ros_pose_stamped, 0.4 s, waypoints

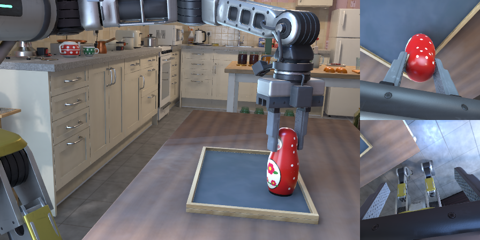R 387 -113 1149, 0 0 -100, 0 -100 0, 110. L 559 267 906, 0 0 -100, 69 72 0, 43. Base. Camera 714 -420 1104, -47 85 -23, 87 49 3
right_pose: {position: {x: 0.3866, y: -0.1133, z: 1.1485}, orientation: {x: -1.000, y: 0.000, z: 0.000, w: 0.000}}
right_gripper: {position: 0.1100}
left_pose: {position: {x: 0.5589, y: 0.2666, z: 0.9057}, orientation: {x: 0.374, y: 0.927, z: 0.001, w: 0.001}}
left_gripper: {position: 0.0434}
base: {forward: 0.0000, left: 0.0000, turn_left: 0.000}

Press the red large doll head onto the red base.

right_pose: {position: {x: 0.3867, y: -0.1134, z: 1.1484}, orientation: {x: -1.000, y: 0.000, z: 0.000, w: 0.000}}
left_pose: {position: {x: 0.5585, y: 0.2666, z: 0.9058}, orientation: {x: 0.374, y: 0.927, z: 0.001, w: 0.000}}
left_gripper: {position: 0.0754}
